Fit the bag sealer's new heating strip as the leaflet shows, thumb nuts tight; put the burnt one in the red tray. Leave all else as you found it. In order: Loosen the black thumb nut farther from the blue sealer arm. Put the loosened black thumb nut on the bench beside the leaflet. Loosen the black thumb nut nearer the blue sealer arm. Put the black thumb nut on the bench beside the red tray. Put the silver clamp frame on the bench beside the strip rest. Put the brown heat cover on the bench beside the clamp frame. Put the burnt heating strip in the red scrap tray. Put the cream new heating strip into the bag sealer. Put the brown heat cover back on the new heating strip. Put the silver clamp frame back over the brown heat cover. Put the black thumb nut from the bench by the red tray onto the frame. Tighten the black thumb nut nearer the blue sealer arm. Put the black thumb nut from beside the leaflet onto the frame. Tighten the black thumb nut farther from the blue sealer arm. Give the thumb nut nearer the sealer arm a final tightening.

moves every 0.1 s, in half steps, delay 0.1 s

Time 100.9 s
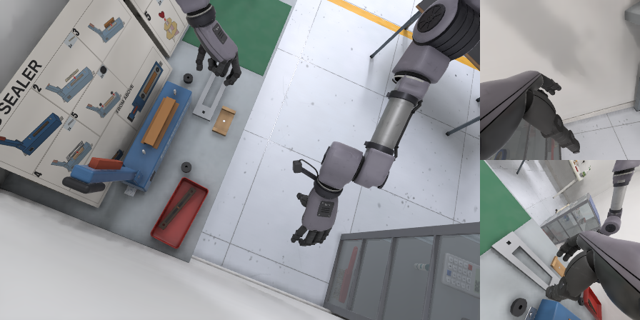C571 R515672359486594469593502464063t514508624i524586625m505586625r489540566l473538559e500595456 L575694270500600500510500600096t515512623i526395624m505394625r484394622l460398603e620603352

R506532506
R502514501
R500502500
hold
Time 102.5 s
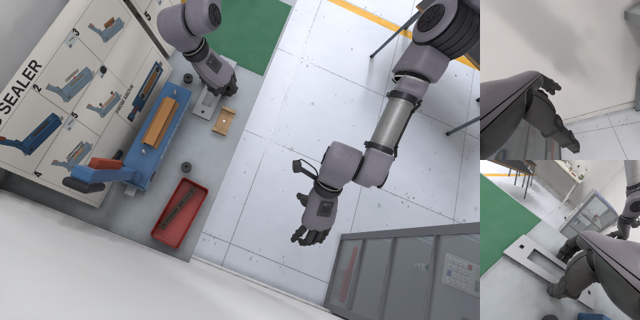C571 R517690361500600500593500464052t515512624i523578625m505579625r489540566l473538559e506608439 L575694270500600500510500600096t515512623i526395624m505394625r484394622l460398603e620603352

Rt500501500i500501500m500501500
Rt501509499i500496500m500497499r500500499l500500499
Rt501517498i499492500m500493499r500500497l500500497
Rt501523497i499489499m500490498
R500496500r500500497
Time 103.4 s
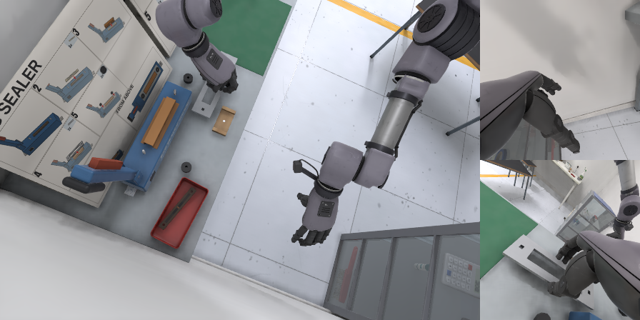C571 R517684361500600500593500464047t515515625i523577625m505577625r489540561l473538555e503606440 L575694270500600500510500600096t515512623i526395624m505394625r484394622l460398603e620603352

R440400438500498500500
R428422423r500501498l500501498
R415448409
R410470404500498500500r500501498l500501498
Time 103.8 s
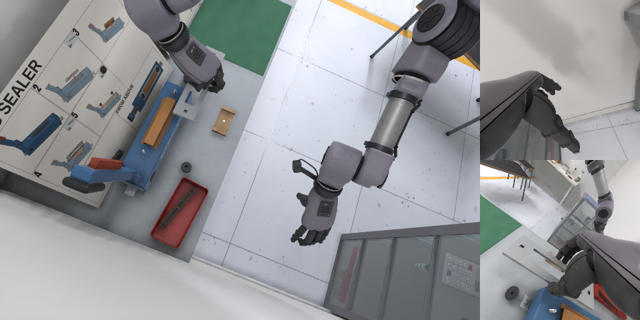C571 R504664347500600500594500465047t515515625i523577625m505577625r488541558l473538553e482595433 L575694270500600500510500600096t515512623i526395624m505394625r484394622l460398603e620603352

R409496404
R417516410
R439534436r500501499l500501499
R467542464
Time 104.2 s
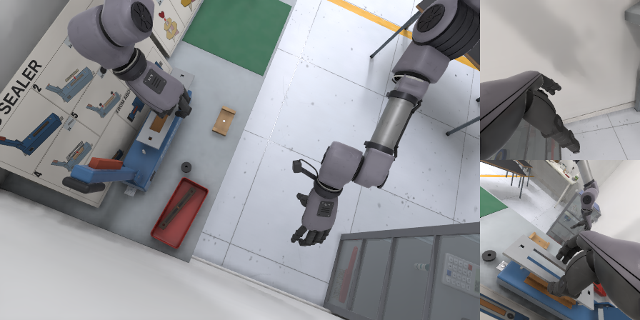C571 R488663330500600500594500465047t515515625i523577625m505577625r488542556l473539551e480598413 L575694270500600500510500600096t515512623i526395624m505394625r484394622l460398603e620603352

R488534489
hold
hold
hold
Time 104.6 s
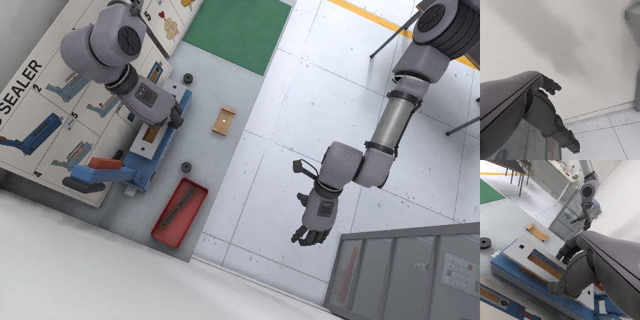C571 R483669326500600500594500465047t515515625i523577625m505577625r488543555l472540551e484602405 L575694270500600500510500600096t515512623i526395624m505394625r484394622l460398603e620603352

R500504500
R500506500497500501500
R500508500
R499506502
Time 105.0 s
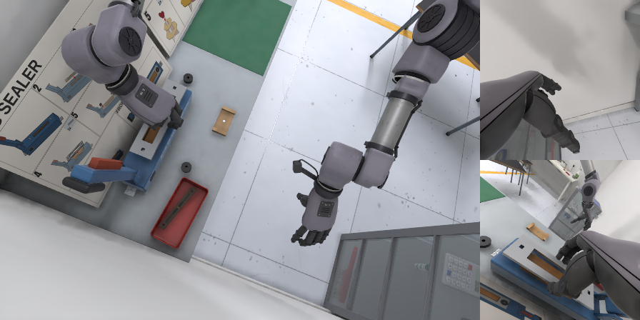C571 R483670326500600499594500465047t515515625i523577625m505577625r488543555l472540551e484602405 L575694270500600500510500600096t515512623i526395624m505394625r484394622l460398603e620603352

R500508500
R500508500
R502508501
R500508500
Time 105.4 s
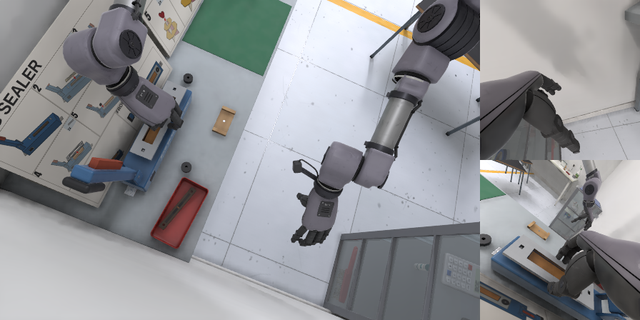C571 R483672326500600499594500465047t515515625i523577625m505577625r488543555l472540551e485603405 L575694270500600500510500600096t515512623i526395624m505394625r484394622l460398603e620603352

hold
hold
hold
R500504500
R500510500
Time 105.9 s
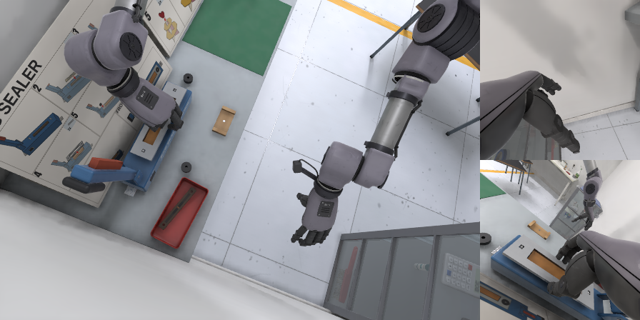C571 R483673326500600499594500465047t515515625i523577625m505577625r488543555l472540551e485603405 L575694270500600500510500600096t515512623i526395624m505394625r484394622l460398603e620603352

R500512500
R500508500
R500506500
R500504500
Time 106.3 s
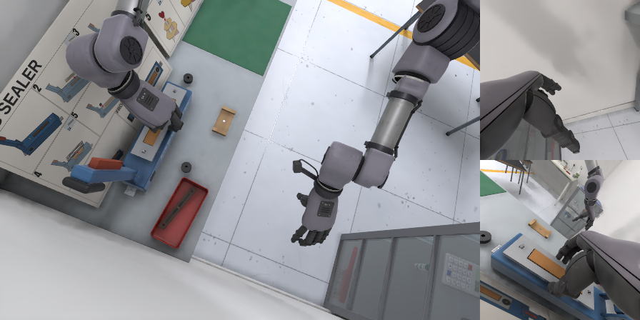C571 R483675326500600499594500465047t515515625i523577625m505577625r488543555l472540551e486604404 L575694270500600500510500600096t515512623i526395624m505394625r484394622l460398603e620603352

R500504500
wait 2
Rt502517497i499491499m500491498
Rt501506500i500497500m500497500
Rt500499500i500501500m500501500
hold
R500502500i500501500m500501500
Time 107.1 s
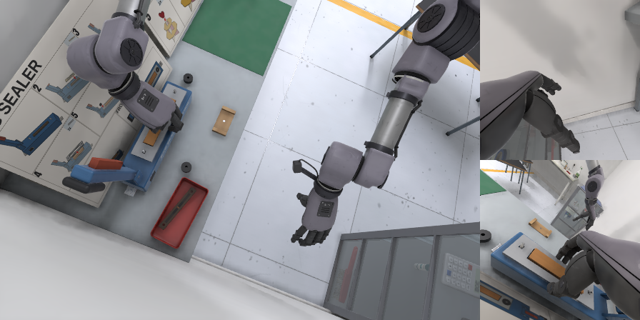C571 R483676326500600499594500465050t515513625i523578626m505578626r488543555l472540551e487604404 L575694270500600500510500600096t515512623i526395624m505394625r484394622l460398603e620603352

R500498500
R500484500t500499500i500501500m500501500
R504468497495500502500
R518464483475500509500r500500501
R539472466456500515500t500501500r500498505l500499504
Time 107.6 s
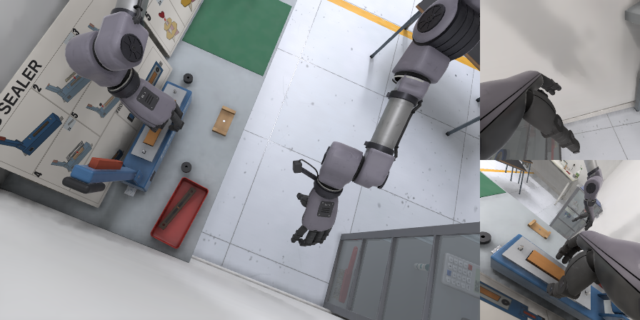C571 R483672326499600497594500465052t515512625i523579626m505579626r488543555l472540551e485603406 L575694270500600500510500600096t515512623i526395624m505394625r484394622l460398603e620603352

R558488451445500518500r500498507l501498506
R565506437446502516500t500502500r500498508l500498507
R566530428463502510500
R559548432r500500504l500500503
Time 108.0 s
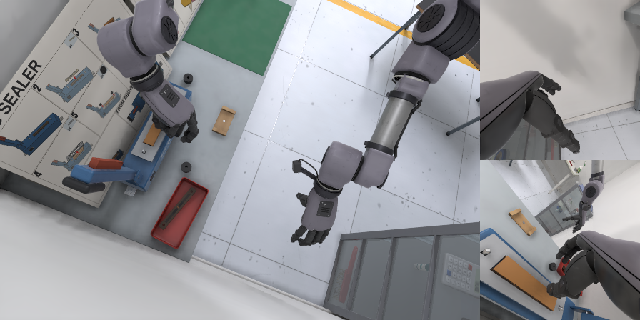C571 R492669315487593465594499465051t515513625i523579626m505579626r489541562l473538556e491607415 L575694270500600500510500600096t515512623i526395624m505394625r484394622l460398603e620603352

R543552450r500500502
R522546476499500502500
R506530497
hold
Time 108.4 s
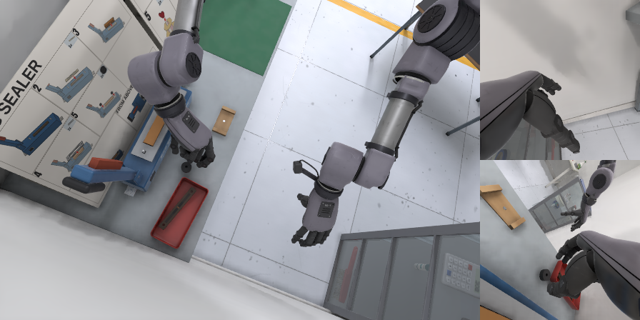C571 R501679305486590459594499465050t515514625i523579626m505579626r489540566l473538559e505614406 L575694270500600500510500600096t515512623i526395624m505394625r484394622l460398603e620603352

R501500498
hold
R499500497503500499500t500502500i500498500m500498500
R497500489517500493500t500505500i500495500m500495500
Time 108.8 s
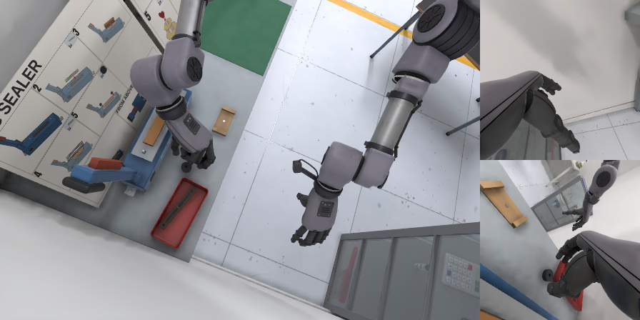C571 R501680305485590459594499465050t515514625i523579626m505579626r489540566l473538559e506615405 L575694270500600500510500600096t515512623i526395624m505394625r484394622l460398603e620603352

R492502477536500488500m500495500
R488510471550500483500t500505500i500495500m500495500
R490522472556500480500t500501500i500499500m500499500
R494532481544500485500t501508499i500496499m500496499r500500499l500500499
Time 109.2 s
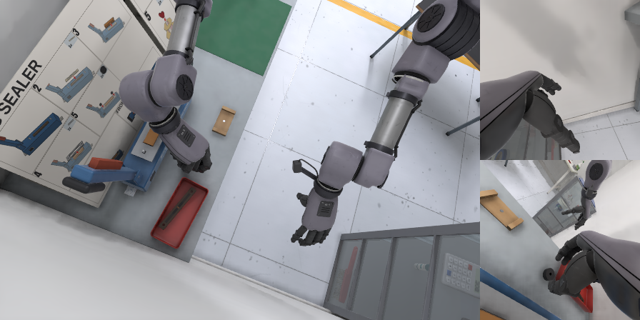C571 R500682302493597478594499465041t515519625i523574626m505574625r489540566l473538559e506613391 L575694270500600500510500600096t515512623i526395624m505394625r484394622l460398603e620603352

R498536490524500493500t500502500i500497500m500497500r500500501l500500501
R501530503510500498500t500504500i500495500m500495500
Rt500504500i500496500m500496500r500500501l500500501
R500502500i500495500m500495500
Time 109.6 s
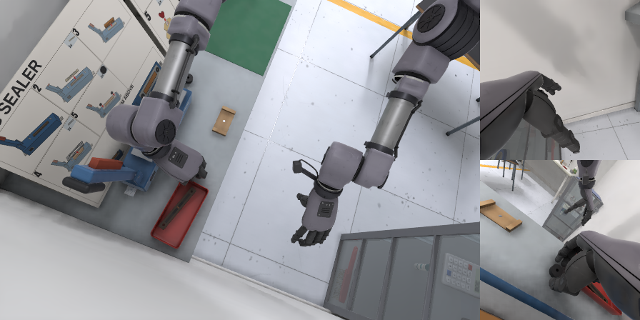C571 R500688300501600500593499465033t515523624i523570625m505570625r489540566l473538560e508607372 L575694270500600500510500600096t515512623i526395624m505394625r484394622l460398603e620603352

Rt500505500i500495500m500495500
Rt500504500i500496500m500495500
Rt500504500i500495500m500495500
Rt500499500i500499500m500495500
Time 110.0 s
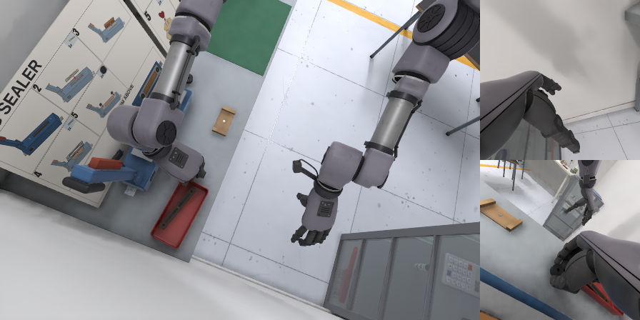C571 R500688300500600500593500465022t515528625i522565625m505564625r489540567l473538560e508608372 L575694270500600500510500600096t515512623i526395624m505394625r484394622l460398603e620603352

Rt500505499i500498499m500498499r500500499l500500499
Rt501514496i500494498m500496497r500500497l500500498
R500484500t502521493i499492497m500494496l500500497
R497462501500498500500t502519494i499491498m500493497r500500497
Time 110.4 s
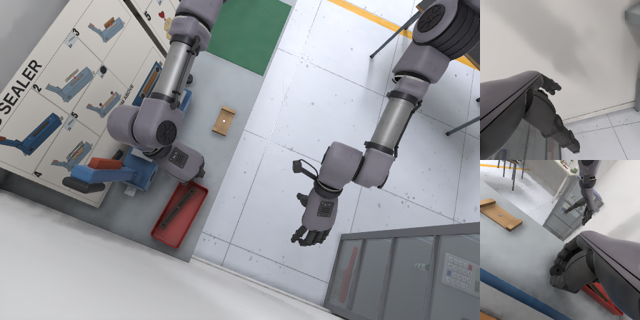C571 R500688300500600500593500465020t515528624i522564625m505562625r489540565l473538559e508608372 L575694270500600500510500600096t515512623i526395624m505394625r484394622l460398603e620603352

R486432504491494504500i499490497m500492497r500500497l500500498
R472410505482488508500t502519494i499488497m500490497r500500497l500500498
R450408514481480510500i499488496m500490496r500500497l500500498
R426420515486476509500r500500497l500500498
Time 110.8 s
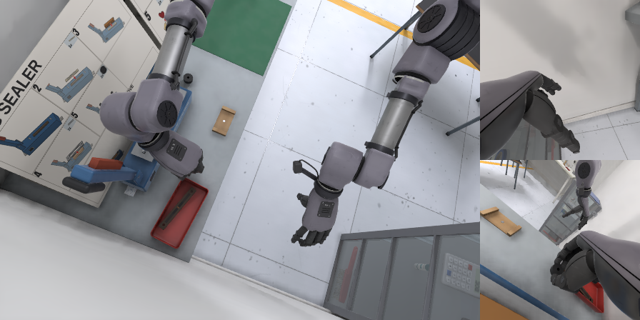C571 R497676301497600494595501468018t515530624i522564625m505562625r489540562l473538556e504610381 L575694270500600500510500600096t515512623i526395624m505394625r484394622l460398603e620603352

R408450514504476502500t502520493l500500498
R400478510520476492500r500501497l500501498
R424504507524482490500
R460520503515490492500
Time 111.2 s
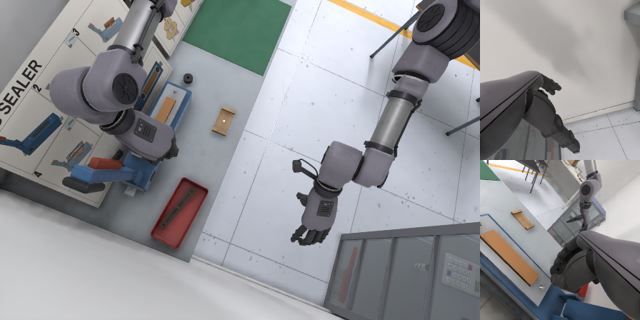C571 R480665304496600493599503485018t515530624i522564625m505562625r488541558l473538554e492602378 L575694271500600500510500600096t515512623i526395624m505394625r484394622l460398603e620603352

R488524505r500501499l500501498
R498514504503498499500
R498502499
hold
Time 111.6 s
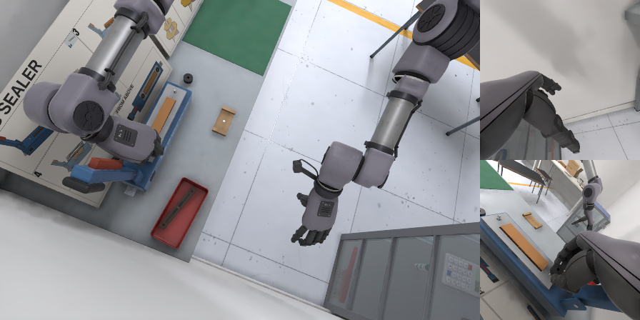C571 R475669305500600500599500489018t515530624i522564625m505562625r488542556l472539552e492597367 L575694270500600500510500600096t515512623i526395624m505394625r484394622l460398603e620603352

hold
R500502500
R500504500
R501504498
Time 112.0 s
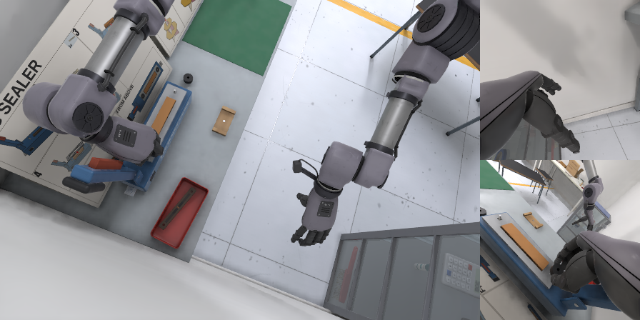C571 R475669305500600500599500490018t515530624i522564625m505562625r488542556l472539551e492596367 L575694270500600500510500600096t515512623i526395624m505394625r484394622l460398603e620603352

R503504499
R501502498
R498502499
R496500500
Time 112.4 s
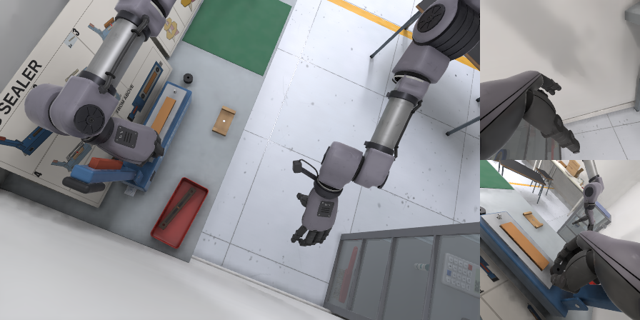C571 R475670305500600500599500490018t515530624i522564625m505562625r488542556l472539551e493596366 L575694270500600500510500600096t515512623i526395624m505394625r484394622l460398603e620603352

R496500503
R500502504
R504502502
R504502497
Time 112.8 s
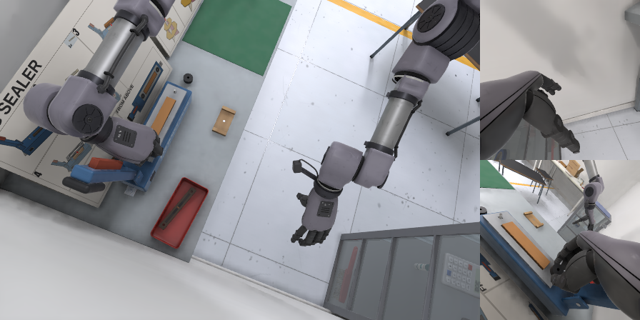C571 R475670305500600500599500490018t515530624i522564625m505562625r488542556l472539551e493596366 L575694270500600500510500600096t515512623i526395624m505394625r484394622l460398603e620603352

hold
hold
R500502500
hold
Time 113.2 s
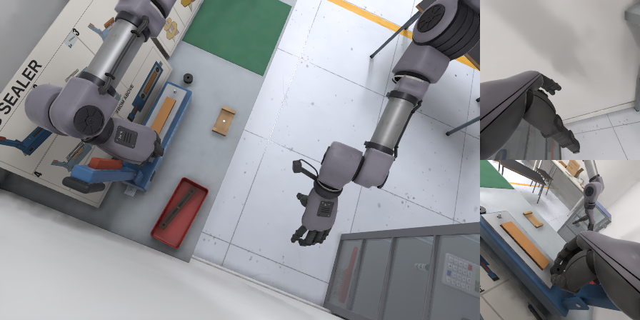C571 R475670305500600500599500490018t515530624i522564625m505562625r488542556l472539551e493596366 L575694270500600500510500600096t515512623i526395624m505394625r484394622l460398603e620603352

hold
hold
R500502500
R500506500
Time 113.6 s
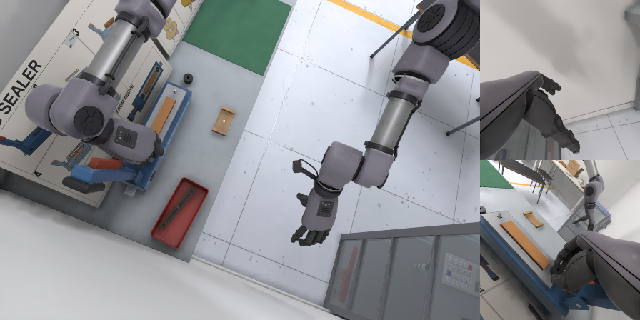C571 R475670305500600500599500490018t515530624i522564625m505562625r488542556l472539551e493596366 L575694270500600500510500600096t515512623i526395624m505394625r484394622l460398603e620603352

R500506500
R500506500500508500500
R498504499499546502500
R497504501499588502500
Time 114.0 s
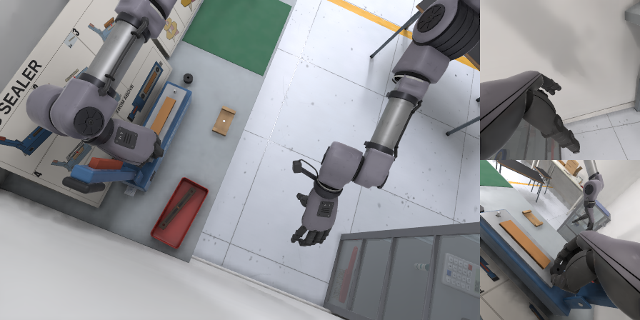C571 R475672305500600500599500485018t515530624i522564625m505561625r488542556l472539551e493596365 L575694270500600500510500600096t515512623i526395624m505394625r484394622l460398603e620603352

R499502502500614500500
R499500502498610499500t502515496i499491498m500494498r500501500l500501500
R502498501496572498500t501505499i500497499m500498499
R504498500t501500500i500501500m500500499r500499500l500499500
